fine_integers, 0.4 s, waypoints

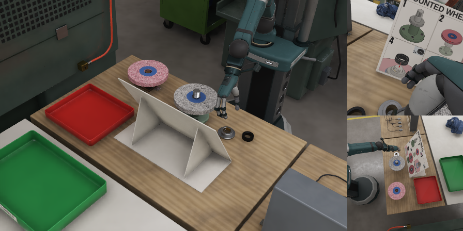R 735 215 114, 7 36 -93, 98 -19 0, 58, tips 15 10 125, 21 83 125, 4 83 125. Base. Camera 1904 761 1180, -62 -43 -65, -59 80 4
73525,21497,11420,-22131,-18316,-4160,5753,1478,1042,12465,2081,8295,12545,373,8296,12529,0,0,0

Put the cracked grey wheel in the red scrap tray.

69489,19287,13853,-22870,-11365,-7611,4445,1483,1641,12466,2078,7625,12547,375,7629,12533,-6,0,-2
